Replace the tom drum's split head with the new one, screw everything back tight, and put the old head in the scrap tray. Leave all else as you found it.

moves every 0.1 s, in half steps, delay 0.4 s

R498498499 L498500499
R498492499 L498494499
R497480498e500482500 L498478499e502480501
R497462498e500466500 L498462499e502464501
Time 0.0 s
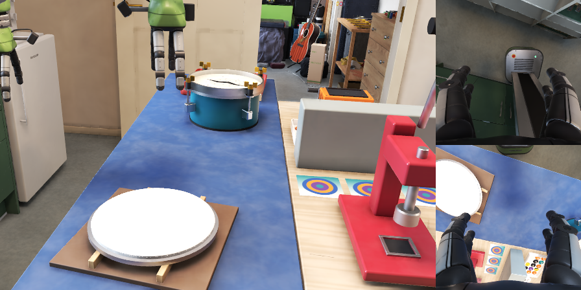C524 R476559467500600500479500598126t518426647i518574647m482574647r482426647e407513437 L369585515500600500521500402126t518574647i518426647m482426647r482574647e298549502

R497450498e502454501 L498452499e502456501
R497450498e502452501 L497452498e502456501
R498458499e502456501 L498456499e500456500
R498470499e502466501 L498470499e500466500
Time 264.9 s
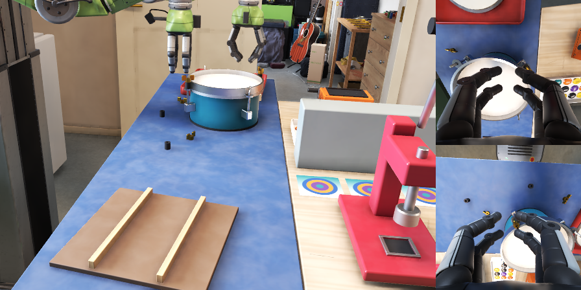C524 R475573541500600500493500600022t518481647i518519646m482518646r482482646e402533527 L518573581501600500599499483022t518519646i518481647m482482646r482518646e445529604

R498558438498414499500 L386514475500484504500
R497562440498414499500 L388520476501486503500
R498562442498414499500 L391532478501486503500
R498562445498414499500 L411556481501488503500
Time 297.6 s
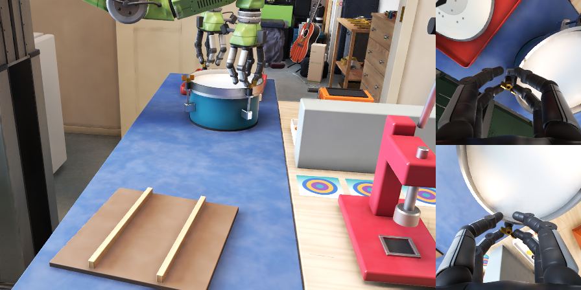C524 R520580540500600499571500570015t518484647i518515647m482516647r482484646e444532531 L494580592499600500545500411016t518516647i518484646m482484646r482516647e420525613

R485480486500380500500r500499500 L484480514501380498500r500499500
R492482483500380500500m500501500 L482482510500380500500r500501500
R495484481499380502500e501488494 L483486508499382502500e495508504
R500490481499380502500e505484491 L484492504501382503500
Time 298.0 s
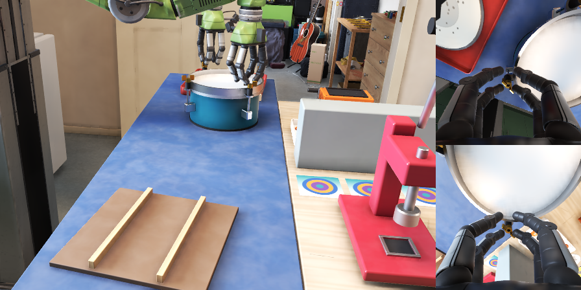C524 R520578540500600499568500573015t518484647i518515647m482515647r482485646e444531531 L494578592500600500549500413016t518516647i518484646m482484647r482514646e420525613

R505492484499382502500 L481494500502380501500
R507496485500382500500 L480496495500380500500
R508498486500380500500 L479498492500382500500
R511498490500380500500 L483498490499382502500
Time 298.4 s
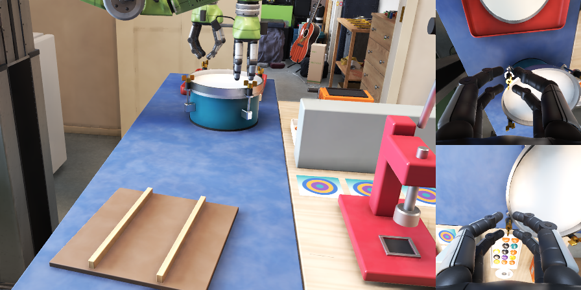C524 R518575536501600499485501599015t518484647i518515647m482516647r482484646e443530529 L491575594500600499599500483016t518516647i518484646m482484647r482515646e418528614

R513496494500380500500 L487500487499382502500e504514493
R516496496498382499500e510484499 L492500483499380502500e503502495
R516500500498382499500e516476500 L494500482500380500500e504496493
R515502507500380500500 L497502482502380501500e508504491
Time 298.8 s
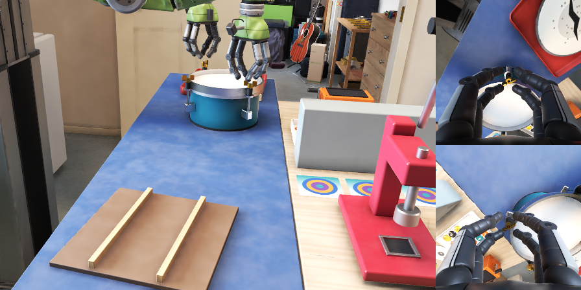C524 R520574533500600500414500551015t518484647i518515647m482516647r482484646e444525528 L487574593501600500575500567016t518516647i518484646m482484647r482515646e416532614

R514504508501388498500e509484501 L500504484500390500500e510504492
R506522506501430498500e508498502 L499522490500432500500e504512498
R499530502500484500500e503504499 L498532499500484500500e499516502
R490522497500546500500 L496524507498544499500e494508506
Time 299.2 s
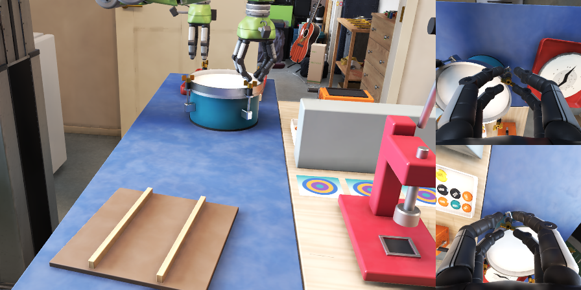C524 R524574533500600499406499465015t518484647i518515647m482516647r482484646e447520528 L486574589500600500495500600016t518516647i518484646m482484647r482515646e415534614

R484506492499594497500 L493508515498594499500
R479498492499616497500 L496498518500616500500
R478500498500620500500 L499498518500620500500
R480500502502620501500r500501500 L504498516500620500500
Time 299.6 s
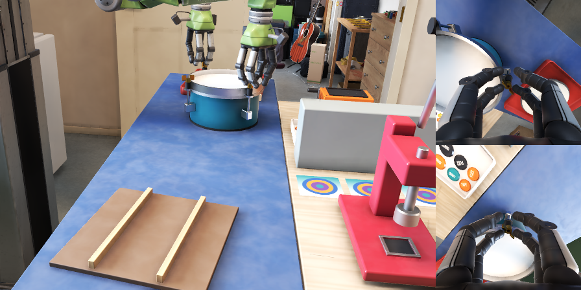C524 R526579534499600500425499434015t518484647i518515647m482516647r482484646e449518528 L486579588500600500461499592016t518516647i518484646m482484647r482515646e416536613

R481500505500620500500m500499499 L508498517500620500500m500500499
R480500509500620500500r500502500 L512500512500618500500r500499500
R483500513500620500500 L514500508500618500500
R489500514502618501500 L514498504498620499500
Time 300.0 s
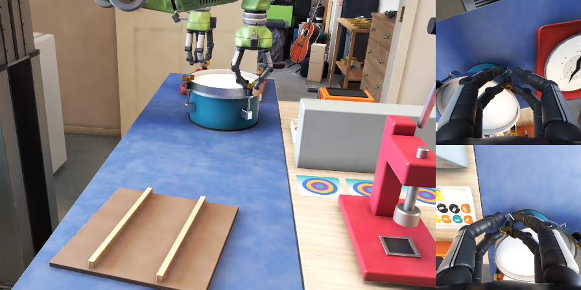C524 R522580533500600500401500513015t518484647i518515647m482516647r482483647e445524528 L486580591500600500543500590016t518516647i518484646m482484647r482516647e414533614

R491500515502618501500 L514498499498620499500
R494498517500620500500m500498500r500502500 L515498495501620498500
R499498518500620500500e504504505 L514498492501618498500r500498500e518490494
R502498515500620500500e507496504 L512500488498620499500e516494493
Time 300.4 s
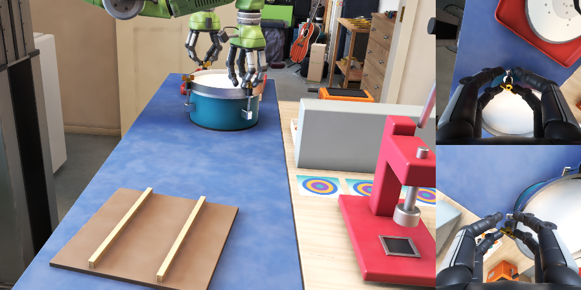C524 R519580535501600499448501586015t518484647i518515647m482516646r482483647e442529528 L489580594499600500597501523016t518516647i518484646m482484646r482516647e416529615

R505500515500618500500e505494503 L508498484498620499500e516494493
R509500512501620498500r500502499e507492504 L504498482500620500500e512498491
R509498508503604499500 L500498484500604500500r500498499
R500492500502520501500m500497499 L496494495500520500500
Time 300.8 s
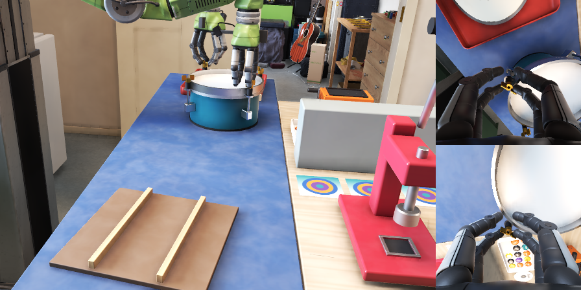C524 R519580539500600499534500594015t518484647i518515647m482516647r482484647e443532530 L493580593499600500579501439016t518516647i518484646m482484646r482516647e419525614

R488486493500432500500 L492488509499432497500
R484482488500390500500 L488482516501388498500
R485480486500380500500m500501500r500499500 L483482516500380500500r500501500
R492480483500380500500e498498492 L484482511500380500500e495504504
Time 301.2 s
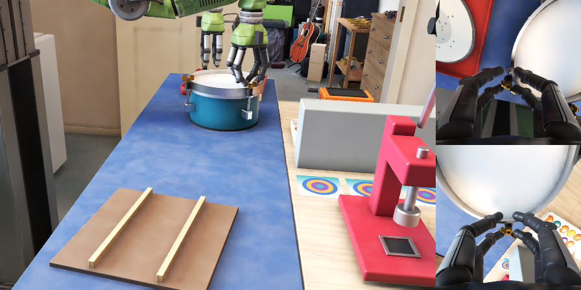C524 R521580541500600500589500545015t518484647i518515647m482516647r482484647e445530531 L495580590499600500515500401016t518516647i518484646m482484646r482516647e421524613

R495484481500380500500e501496491 L484486507499382502500
R500490481499380502500e504488493 L484490504502382501500
R503494483499380502500e506480494 L481494500502380501500
R507496485500382500500 L480498495500380500500
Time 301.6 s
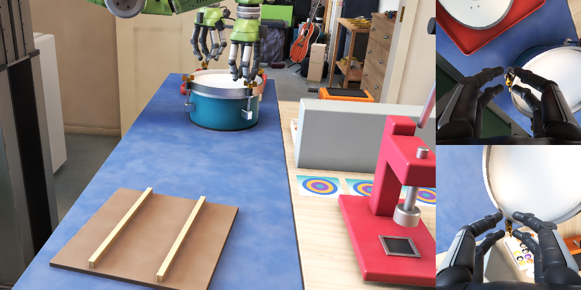C524 R518576539500600500530500596015t518484647i518515647m482515646r482485646e443529530 L492576593500600500582500443016t518516647i518484646m482484646r482515646e419527614

R510496487500382500500 L481498493500382500500
R511498490498380499500 L483498490499382502500
R514498492498380499500 L487498487499382502500
R515498498500380500500e510486499 L490500485502380501500e504508493
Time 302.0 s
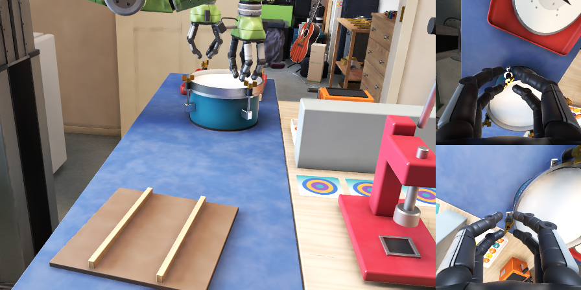C524 R519574535500600500444500583015t518484647i518515647m482516646r482484646e443527529 L489574594500600500596500528016t518516647i518484646m482484646r482516646e417529614

R516498500500382500500e516472500 L494500482502380501500e504498493
R516500505500382500500e509480501 L497502482500382500500e506498494
R512504507501390498500 L499506483498390499500e509504494
R506522506501430498500e508488502 L497522489500430500500e504512498
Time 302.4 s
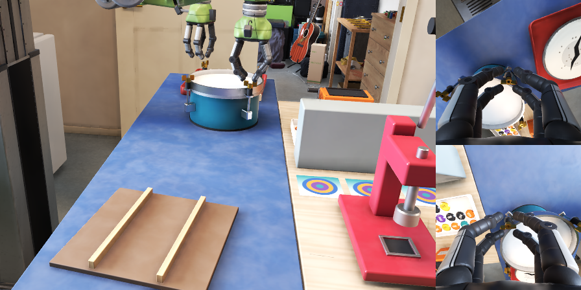C524 R522574533500600499400500508015t518484647i518515647m482516646r482484646e445522528 L486574591500600500539500592016t518516647i518484646m482484646r482516646e416534614

R501530503501474498500e504496500 L499530497500474500500e500516500
R497522501 L497524501e500512500
L497508501e503506499
R497498501 Le504500498
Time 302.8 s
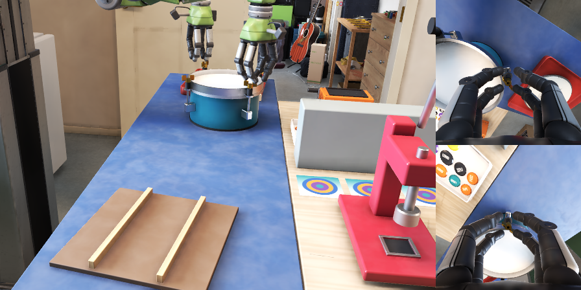C524 R526576534500600500426500433015t518484647i518515647m482516646r482484646e448518528 L486576587500600500459500591016t518516647i518484646m482484646r482516646e416535613

hold
hold
hold
R491496495499550502500 L497500510498550499500
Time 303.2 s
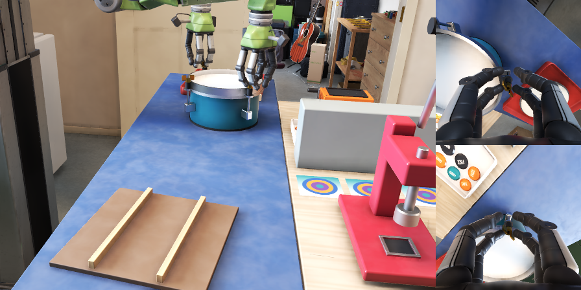C524 R526580534500600500429500429015t518484647i518515647m482516646r482484646e449518528 L486580587500600500454500589016t518516647i518484646m482484646r482516646e416537613

R484496492499598502500 L497500517498600499500
R480498495500616500500 L497498520501618498500
R478498498500618500500 L500498519501618498500
R478500501500620500500 L504498516500618500500
R480500506500620500500r500501500 L508498514500620500500m500501500
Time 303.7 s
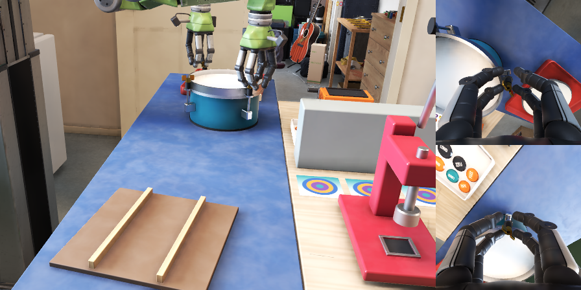C524 R526580534500600500420500440015t518484647i518515647m482516646r482484646e448519528 L486580588500600500468500595016t518516647i518484646m482484646r482516646e415536613

R482500510500620500500 L512498512501620498500m500501501r500499500
R486500512499620502500e498512503 L514498508501620498500e509470501
R489500514499620502500 L516498505501620498500r500498500e514474499
R492498516500620500500 L516500500500620500500e518486497
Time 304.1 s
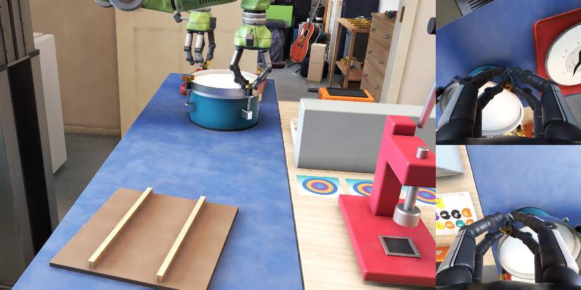C524 R522580533500600500403500524015t518484647i518515647m482516646r482483647e445525528 L486580592500600500553500585016t518516647i518484646m482484646r482517647e414533615

R494498517500618500500m500499500r500502500e502510508 L516500496500618500500
R499498518500618500500e503498507 L514498492501620498500e518492494
R504500516500618500500e504492505 L512498488499620497500m500501499r500498499e515496495
R505500515500620500500e507494504 L508498486498618499500e513496494
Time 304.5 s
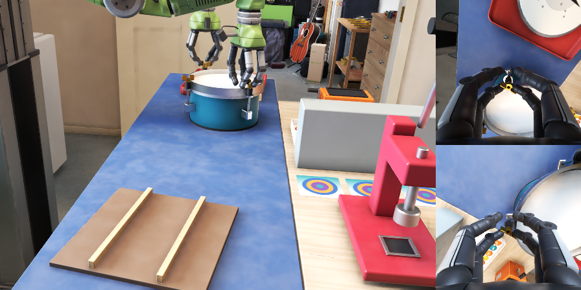C524 R519580535500600499458500591015t518484647i518515647m482516647r482484647e443529529 L490580594500600500599500512016t518516647i518484646m482484647r482517647e416527615

R509498512500620500500e508492502 L505498484500618500500e511496493
R511498509501604498500m500498500 L502498485501604498500
R500492500500520500500 L498492496501520498500
R488486493500430500500 L492486509500430500500r500498500
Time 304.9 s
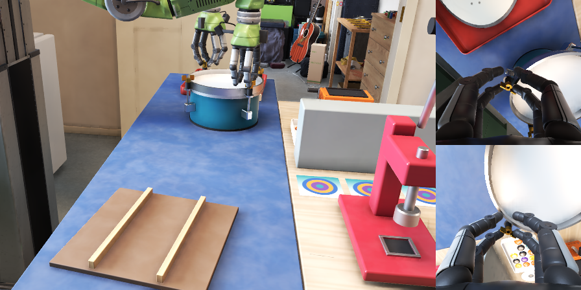C524 R519580539500600499544501590015t518484647i518515647m482516647r482484647e443530531 L494580593500600500571500430016t518516647i518484646m482484647r482516647e419525614

R482482487500390500500 L488482516498388499500
R485482486500382500500m500501500r500499500 L485482517500382500500r500501500
R490482485500380500500m500501500r500499500 L483482513499382502500r500501500e495506504
R495484481500380500500e502494492 L483486508500382500500e491506504
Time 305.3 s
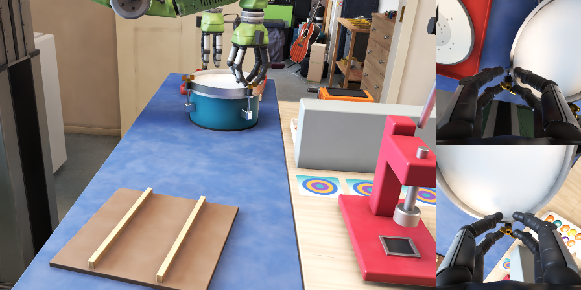C524 R521579541499600499587501550015t518484647i518515647m482516647r482484647e445529531 L495580590500600500521500402016t518516647i518484646m482484647r482516646e421524613

R500488481499380502500e508498491 L482492503500380500500
R503496483499380502500 L479496499499380502500
R509492485500382500500 L482492496499382502500
R508498486500380500500 L481498493501382503500
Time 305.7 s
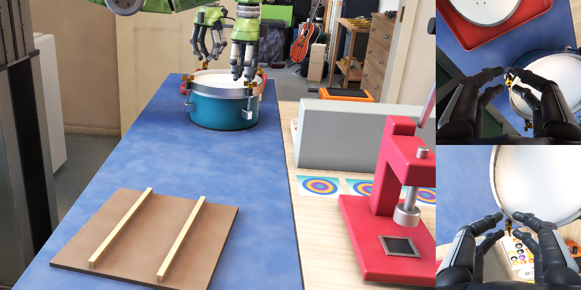C524 R518576538500600499519501598015t518484647i518515647m482515647r482485647e442527530 L492576593500600499588499452016t518516647i518484646m482485646r482515646e419527614

R511498490500380500500 L484500488501382503500
R513498494500382500500 L488500486500380500500e502514497
R515498498500382500500 L490500485500380500500e500506496
R516498500500382500500 L493500484499382502500e505504491
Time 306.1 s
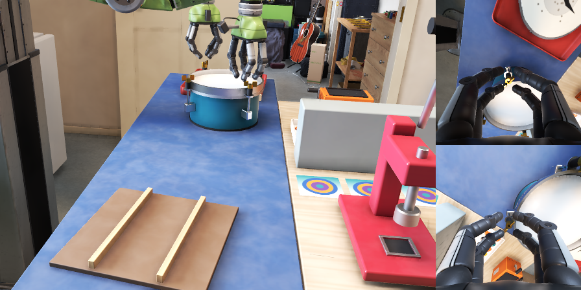C524 R520574534500600500435500576015t518484647i518515647m482516647r482484647e444525528 L489574594501600499592500538016t518516647i518484646m482485646r482515646e416531615

R514502504500380500500 L499502483499382502500e510506492
R512506507500388500500 L500506484500388500500e510508492
R506520506501430498500 L499520490500430500500e504512498
R499532502501484498500e500508500 L497532498498484499500e500518500
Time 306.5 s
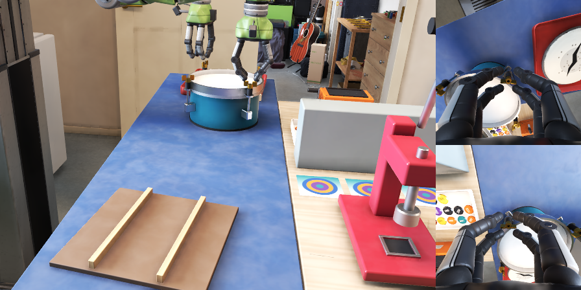C524 R523574533500600500400500497015t518484647i518515647m482516647r482484647e446519528 L486575591501600500528500596016t518516647i518484646m482485646r482515646e415534614

R490522497499546497500 L495524509500546500500
R485504493499594497500 L495506516500594500500
R480500495500616500500 L497498517498616499500
R478498498500620500500 L499498518499620497500
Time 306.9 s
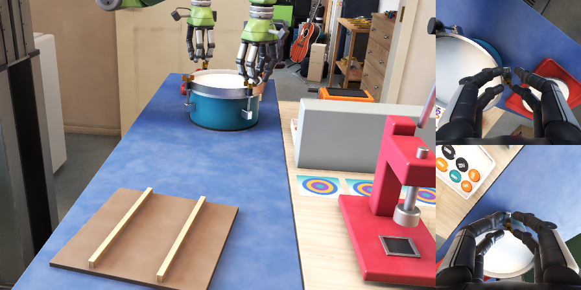C524 R526577534499600500428499430015t518484647i518515647m482516647r482484647e449515528 L486577587500600500456500590016t518516647i518484646m482485646r482515646e416536613

R478498501500620500500 L506500518501618498500m500499500
R480500506500620500500 L510500515501620498500
R482500510500620500500 L512498512500620500500
R486500512500620500500 L514498508500620500500
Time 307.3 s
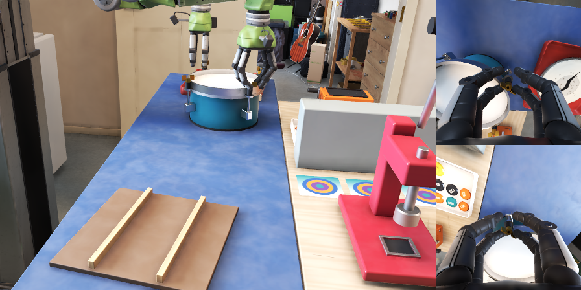C524 R524580533500600500402500480015t518484647i518515647m482516647r482484647e446520528 L486580590500600499511501599016t518516647i518484646m482485646r482516647e414535614

R489500514500618500500r500502499 L516498505501618498500m500501500r500498500
R491500518500620500500m500499499 L516498500501620498500
R496498518500618500500 L515500495501620498500
R500498516500618500500 L514498492501618498500
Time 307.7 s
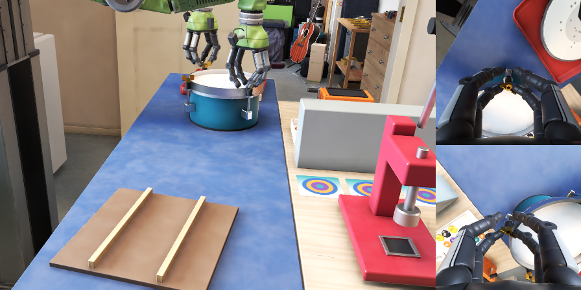C524 R520580534500600499423501564015t518484647i518515647m482516647r482483647e443526528 L488580593500600499584500554016t518516647i518484646m482484647r482517647e415531615

R502498515500620500500 L512498488500618500500r500498499
R505498515501620498500m500499500 L508500486500620500500
R509498512501618498500 L505500484498620499500
R511498509501602498500r500502500 L500496484499604497500
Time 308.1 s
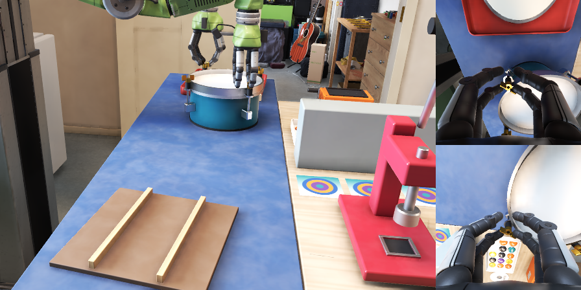C524 R518580538500600499501501600015t518484647i518515647m482516646r482484647e442529530 L492580594500600500595500468016t518516647i518484646m482484647r482516647e418527614

R500492500500520500500 L496492495501520498500
R488486493500432500500 L492488509500430500500
R484482488500390500500m500499500 L490482517500388500500
R485482486500382500500r500499500 L486480515500382500500r500501500
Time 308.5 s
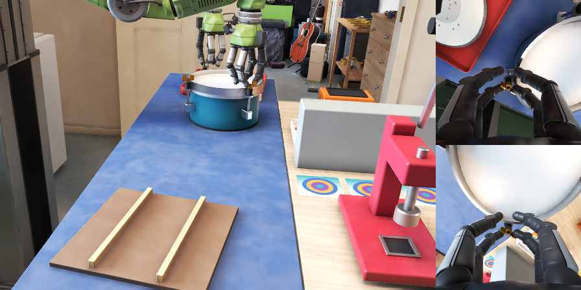C524 R520580541500600499579501562015t518484647i518515647m482516646r482484646e445531531 L495580591500600500534500406016t518516647i518484646m482484647r482516647e420523613

R490482482502380501500m500501500r500499500 L483484513500380500500e495522504
R495484481501380503500m500501500 L483486508500380500500
R500488481499380502500 L482490503500382500500
R503494483500380500500 L481494500499382502500
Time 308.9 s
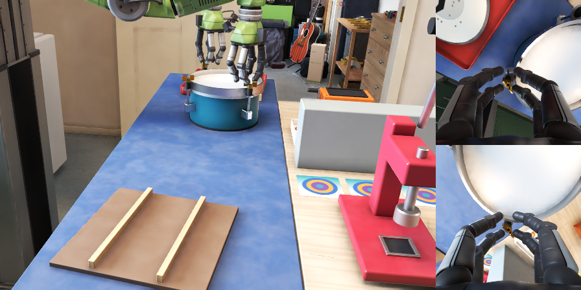C524 R520578540500600499560501580015t518484647i518515647m482515646r482485647e444530531 L494578592500600500558500419016t518516647i518484646m482484647r482515646e419523613

R507496485500380500500 L480496497499380502500
R510496487500382500500 L481498493499380502500
R512498491500382500500 L484500488500382500500
R513498494500380500500 L488500486500382500500
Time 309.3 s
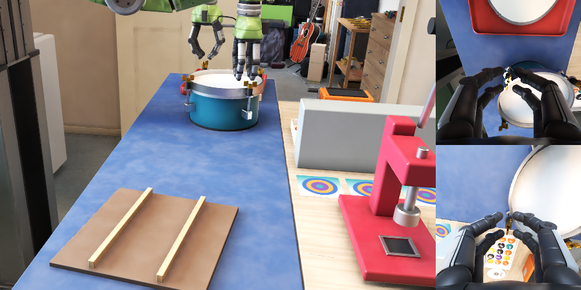C524 R519575536500600500475500597015t518484647i518515647m482516646r482485647e443526529 L490575594501600500600499494016t518516647i518484646m482484647r482516646e417528614

R514498497500380500500 L490500485499382502500e505508491
R516498500501382498500e509482501 L494498482499382502500e506496494
R516502505501382498500e517474503 L497500482499382502500e510500492
R512506507500390500500e511482502 L498508485499388502500e509504494
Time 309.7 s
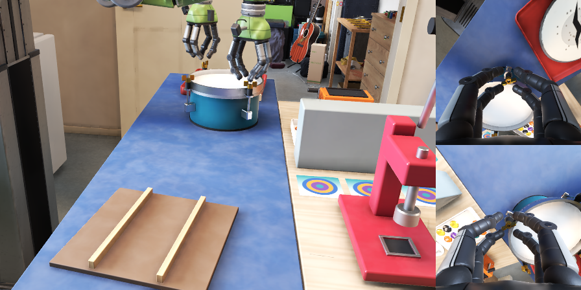C524 R521575533499600500409499541015t518484647i518515647m482516646r482484647e445522528 L487575592501600500567500575016t518516647i518484646m482484647r482516646e415534614

R506518506500430500500e510490503 L499520490500430500500e504510498
R499534502e502504501 L499532497500476500500e500516500
R497522501501496498500 L498524499
hold
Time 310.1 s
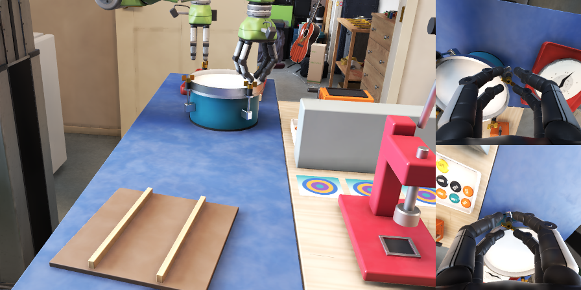C524 R525575533499600500411499454015t518484647i518515647m482516646r482484647e448516528 L486575589500600500484500599016t518516647i518484646m482484647r482516646e416535613

hold
hold
R490498497499550497500 L494498510500548500500
R484498492499600497500 L494498517501598498500
